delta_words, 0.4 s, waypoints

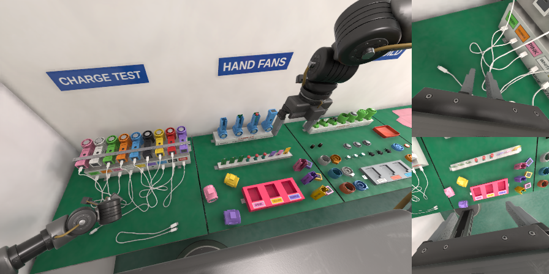R 286 359 346, 0 100 0, 98 0 19, 110. L -466 740 215, -57 76 32, 48 0 88, 24. Base. Camera 838, 0 76 65, 100 0 0

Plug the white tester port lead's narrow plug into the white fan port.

R right 0 L left 24 down 2 near 48 ccw 29 tipright 1 B500500500
